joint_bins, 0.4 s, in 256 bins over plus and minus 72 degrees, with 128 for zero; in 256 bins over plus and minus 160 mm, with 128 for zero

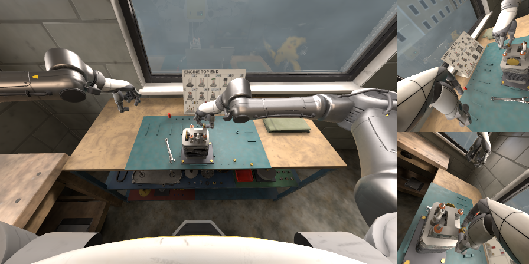R joints 69 53 -75 125 62 -49 27, 555 -30 205, 2 1 -100, 41 91 2, 4, tips 17 36 122, 19 66 124, 7 47 69, -11 45 61. L joints 84 89 -88 129 77 -40 31, 581 286 297, 0 0 -100, -81 58 0, 13, tips 16 -30 123, 18 -72 124, 7 -47 80, -11 -44 71. Torso joints 824. Base. Head 0 50. Camera 132 -1 668, 64 0 -77, 0 -100 0

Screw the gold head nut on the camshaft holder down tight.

136 118 137 99 205 109 16 23 128 127 128 128 130 128 128 128 133 128 127 132 128 128 128 128 127 128 128 32 128 128 128 128 128 128 128 128 128 128 128 128 129 128 128 128 128 128
